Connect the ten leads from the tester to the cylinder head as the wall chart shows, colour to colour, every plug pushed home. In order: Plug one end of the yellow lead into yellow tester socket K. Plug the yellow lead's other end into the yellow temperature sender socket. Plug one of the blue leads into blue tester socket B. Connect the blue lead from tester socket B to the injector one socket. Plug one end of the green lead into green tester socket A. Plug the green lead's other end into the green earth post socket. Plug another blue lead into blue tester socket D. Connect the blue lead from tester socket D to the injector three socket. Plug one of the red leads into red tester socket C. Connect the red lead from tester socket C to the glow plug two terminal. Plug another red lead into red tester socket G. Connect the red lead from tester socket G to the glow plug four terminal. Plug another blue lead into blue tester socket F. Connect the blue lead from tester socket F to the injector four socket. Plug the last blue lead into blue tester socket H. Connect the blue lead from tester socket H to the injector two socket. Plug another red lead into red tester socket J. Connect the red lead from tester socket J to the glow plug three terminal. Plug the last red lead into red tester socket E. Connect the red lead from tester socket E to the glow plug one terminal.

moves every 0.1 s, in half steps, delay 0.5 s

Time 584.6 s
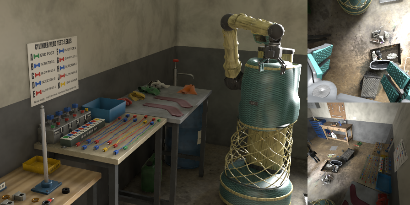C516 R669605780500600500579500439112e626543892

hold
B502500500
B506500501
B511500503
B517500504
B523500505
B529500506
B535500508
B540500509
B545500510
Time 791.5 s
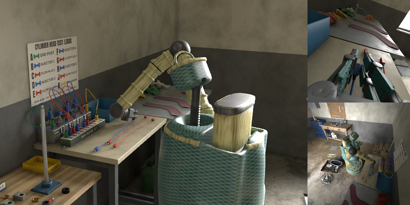C516 R472680802535534587593500462015e536575767

R500452498500500500536e530480489
R497444488e531478484
R493450481e522480480
R492470485
hold
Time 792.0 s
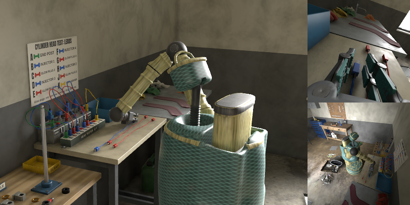C516 R472683802535534587593500462028e533577768

R500500502
hold
R502500500500500500465
R501516504500504500500
R502532508500508500500
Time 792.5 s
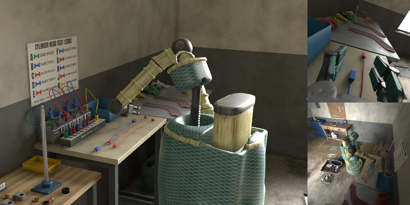C516 R471671799535534587593500463064e539572764

R501542506502508500500e468520514
R501544504e469522516
R500540502500502500500e474518512
R500528500e483512508
R500514498
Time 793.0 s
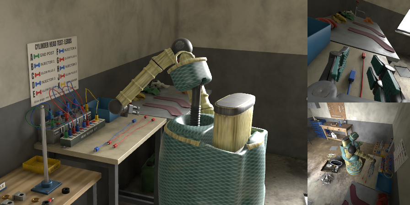C516 R472674800537534586592500460030e536573765

R500506498
hold
hold
R500500500500500500471
hold
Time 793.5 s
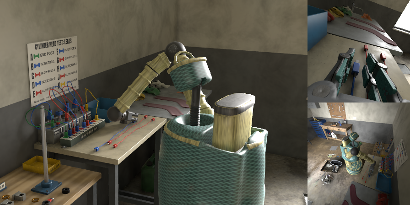C516 R472683801540533585591500458029e531577767

hold
hold
hold
hold
hold
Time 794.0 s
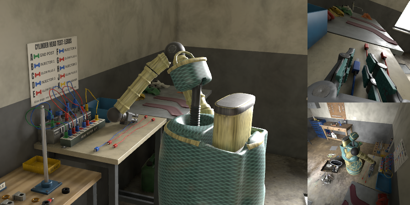C516 R472684801540534585591500458023e530578767

hold
R497470497497500503500
R495440495491500504500e555476497
R492424494474498512500e594478514
R490426494459498518500e619488533
R488426495452498522500e622500542
R483428490450498523500e607512544
R469438483449498521500e576522541
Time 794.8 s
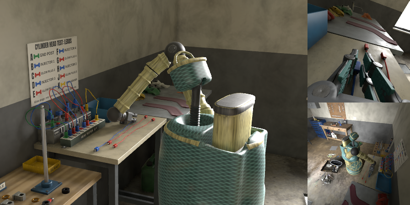C516 R471682801540534585591500458015e532576767

R453452476449498521500e543530541
R439474470450498523500e515536544
R432494465450498523500e497540546
R427506464450498523500e487546546
R427510462450498523500e483550547
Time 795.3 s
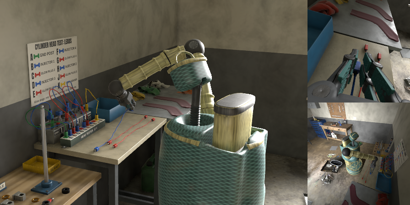C516 R468662799530567567591500459015e559574775

R427512462448498523500e483554549
R426514460450498523500e479556548
R423520455456498521500e467554541
R418524452463498517500
R411532448478500510500
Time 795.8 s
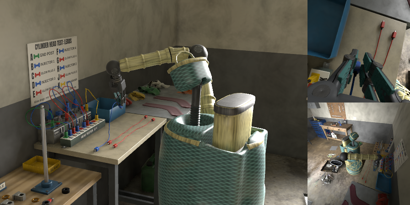C516 R450656789512596525592499461015e562586788

R409538446
R423538463499500502500
R445532485
R470520497e473514500
Re488508503
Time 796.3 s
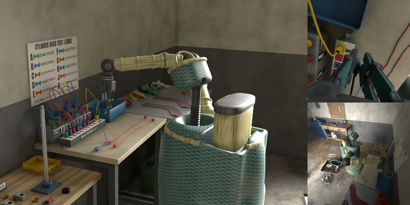C516 R432660779496599488593499464015e554596796

hold
hold
hold
hold
R500500498
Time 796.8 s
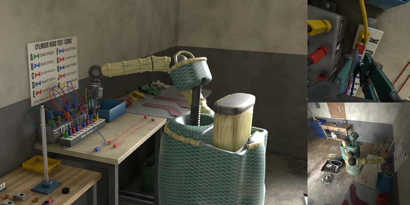C516 R415668772494599484593500464015e538599793

R500504498
R497510495
R496514491
R495514489
R499512496493502504500
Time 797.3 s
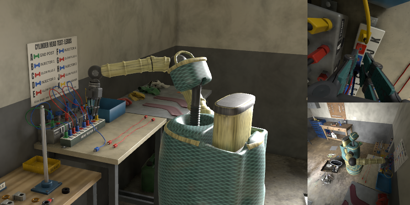C516 R415668771494599484593500464015e537599793

R502512508480502509500
R505518511474500511500
R504526509479498507500
R501528506486500503500
R500524502494500501500
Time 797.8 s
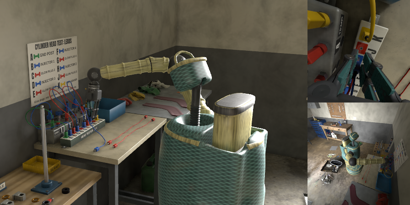C516 R414671770494599484593500464015e536599793

R500522500504500499500
R500514498511500495500
R500510498
R500506500503500497500
R500502502500500498500
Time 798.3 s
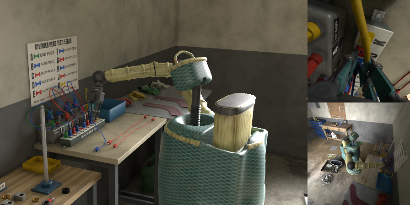C516 R415676772486593466593500463015e542609802

Re499506502
hold
R500502500502500500500
hold
hold
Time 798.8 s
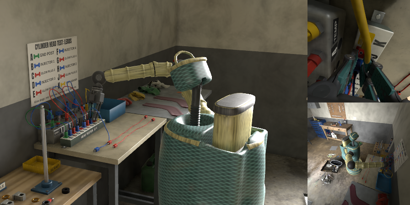C516 R415675772487594468593500463015e541608801

hold
hold
hold
R500502500502500500510
hold
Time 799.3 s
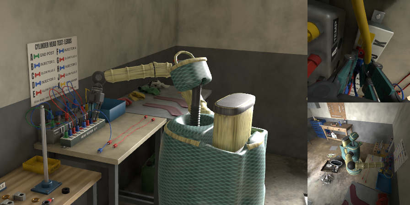C516 R415675772487594469593500463015e541609801

hold
hold
R500496500
R508474508
R519448518500500498500
R544438510499508494500
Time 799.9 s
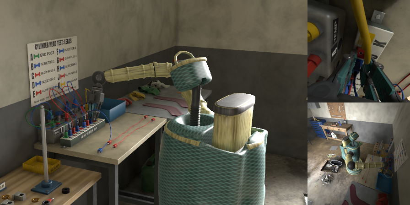C516 R415676772487594469593500463025e541609801

R565448495495520489500
R570460485493532481500
R564470482489538474500e541476492
R557478482487542472500e535482493
R559480481487544472500e537482493
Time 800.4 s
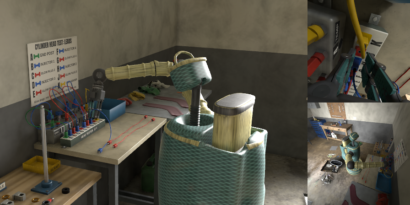C516 R418668774488594469593499462025e546605800

R558478476487544470500
R552476467485544471500
R539480458483542471500
R528486448483542471500
R514490439481542472500
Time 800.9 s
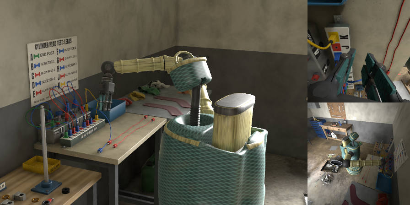C516 R434660771494593465576481438025e557600799

R502494434480540470500
R494496434478540470500
R490498433478540470500
R492496432478538470500e485490489
R490496433478538468500
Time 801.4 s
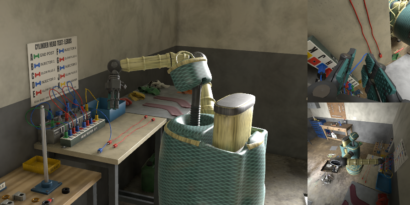C516 R446655761501588453538456419025e565594795

R490498433478536468500
R490498434478536468500
R490496434478536468500
R490496434476536469539
R490496434475534467500
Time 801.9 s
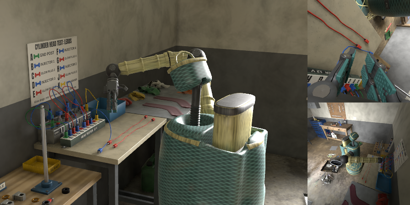C516 R446653743503577436492437423025e562589791

R490498434477534464500
R490498433479532464500
R492500434479532464500
R493508438479532464500
R492516440478532462500
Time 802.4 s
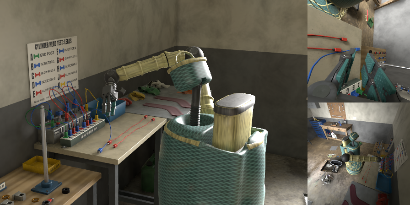C516 R443653724499560420445433450033e557585786

R491528445480532460500
R492538450480530460500
R494548458482530461500
R494554466484530461500
R493562465485528463500
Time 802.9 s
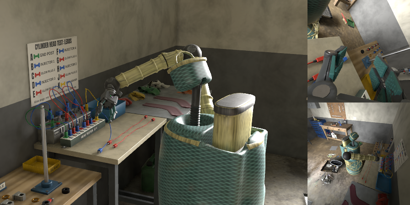C516 R441653708493547412417448479064e554582782

R493566465487524464500
R496546476492516477500
R500516492
hold
R500500500
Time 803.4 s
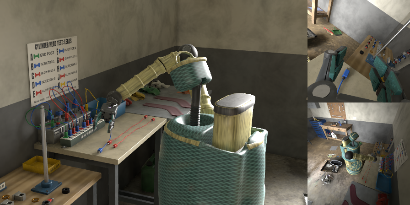C516 R439663696483536408402483512064e548582781

hold
hold
R498512490500500500465
R496528483502502500500
R496540484
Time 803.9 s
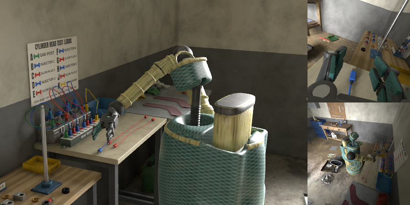C516 R438673691477533409403501524064e542584781

R500544492
R501538496
R500528498
R500514500
R500508500
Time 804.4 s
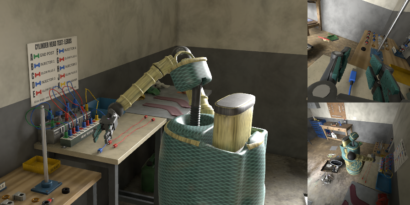C516 R438677688477534409403501525029e538586782

hold
hold
R500498498500500500471
hold
R500500500
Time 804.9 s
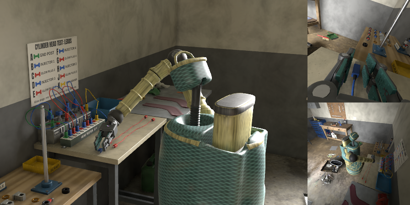C516 R438684688477534409403500525029e535591785

hold
hold
hold
R504470499502498501500
R508438498507492504500
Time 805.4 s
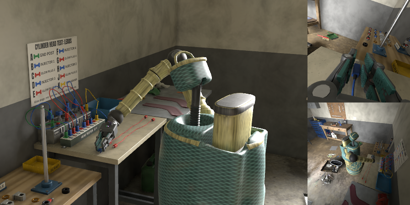C516 R438685688477534409403501525015e535591785

R514416497516478508500
R513410495524464515500
R510406498529458518500
R504406501529460520500
R488406511530460522500
R472410519530460523500
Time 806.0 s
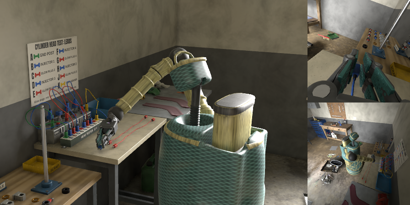C516 R439676688480537409402497521015e540581777

R455420527531460525500
R444426532531462525500
R439428536533466527500
R439430538534470529500
R439428536536470530500
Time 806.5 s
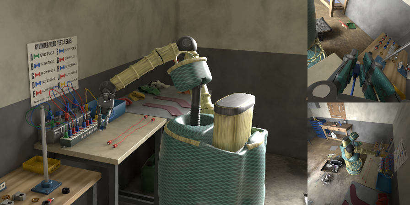C516 R440653689501557418403480486015e545568761

R437430536536472530500
R431434539539474532500
R430442544541478531500
R423458548541480531500
R418474551543482531500
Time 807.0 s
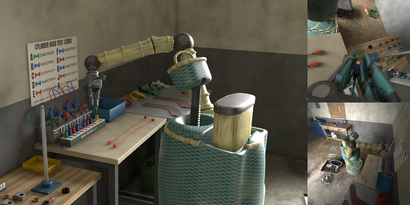C516 R426632698507580440421468448015e538562747

R415492556544482530500
R420506559546484530500
R431530562546486528500e484498467
R441554564544486526500
R458582564529490518500
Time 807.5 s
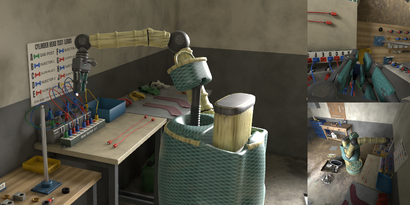C516 R407616709493596472445473421015e531559733

R472600562515496509500
R479606565
R481602564
R486582551e473524540
R491556539
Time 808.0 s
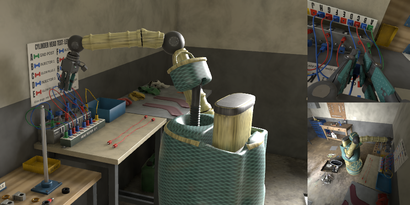C516 R387620725470595508462496408015e525559723

R497530521
hold
hold
hold
hold
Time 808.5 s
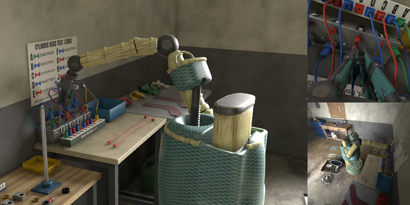C516 R381647742466593513464500407015e517565732

R495510503
R491516504
R487518505500500498500
R489516505
R494514501
R498514499
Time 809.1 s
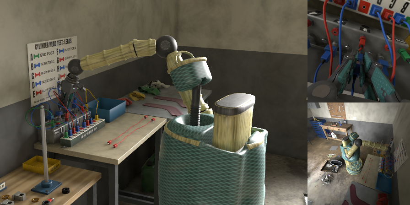C516 R381649744466593514464500407015e516566732

R498520499
R496528501497500497500
R496530501
R496528501
R494526501499500494500
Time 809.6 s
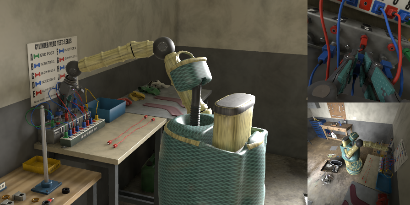C516 R378652745467593513464501407015e514567733

R494516501496500493500
R494512501497500497500
R496508501500500502500
R496506501
hold
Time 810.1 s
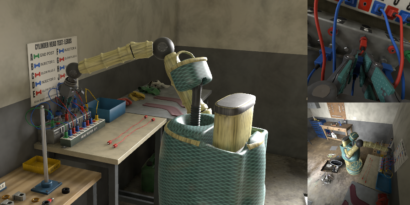C516 R379655745468594513464500407015e512568733

hold
R497506503498500500510
hold
hold
hold
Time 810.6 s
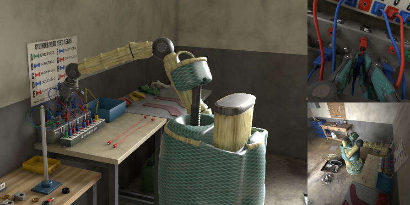C516 R378655745468594513463501407015e512568733

R507482494
R519454487
R525424469
R524404447
R519398434e532474463
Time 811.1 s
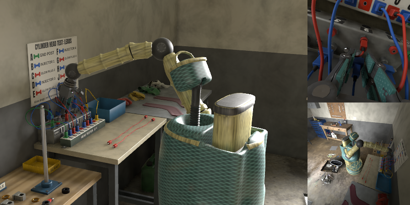C516 R378656745468594512464500407025e512569733

R517396434e528476464
R527398450501496496500e531480474
R547402472502488489500
R568426508501478479500
R583464552503468470500
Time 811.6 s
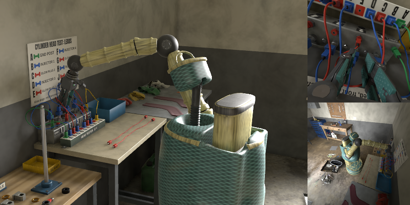C516 R383641739468594512463500407025e519563729

R589492579506462466500
R594502588506460466500e535510568
R596502588508462467500e538510563
R597502592510462467500e540508554
R594506590513462468500e540506544
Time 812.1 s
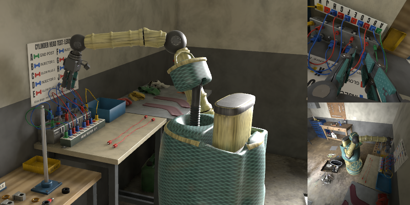C516 R394615729474596512472504404025e529558725

R594514588515462468500e542504539
R591530585517462467500e542504535
R586550582519464467500e539504532
R581564579521466468539e535506526
R578570574521466468500e534506522
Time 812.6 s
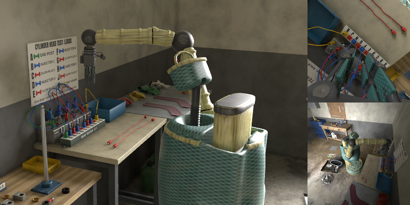C516 R421614754501599515514515402025e542560744

R578574574523468468500e531504519
R575574572525470469500e527502516
R575576572527470469500e524502513
R578574574529470466500e519502510
R575572572529472466500e512502507
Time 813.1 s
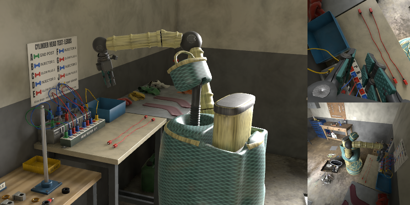C516 R442624774519593532547520414026e551561751

R575574572529474466500e505502505
R575576572528476464500e495504503
R573576571530478464500e482506502
R572580567528478464500e471510507
R571584565527480467500e461514516
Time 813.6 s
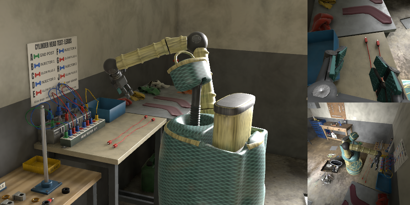C516 R462644794530575559574520436064e559562756

R556566550519486475500e463514517
R526534522509494487500e480510509
R505508503e492504502
hold
hold
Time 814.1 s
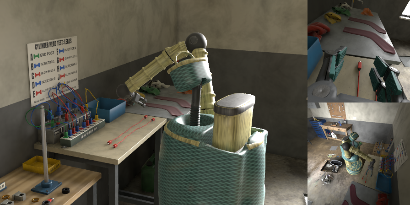C516 R482664814534545582591507459064e557564757

hold
hold
hold
hold
R502512508500502500463
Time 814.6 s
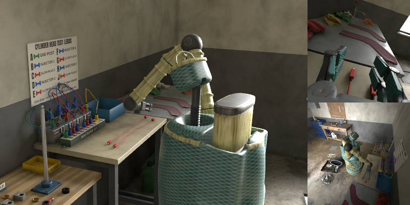C516 R489673820533534588594501465064e552566760

R503528514
R501540514500502500500
R502542508500502500500e473520523
R500534502e479518522
R500528500e483514514
R500514500
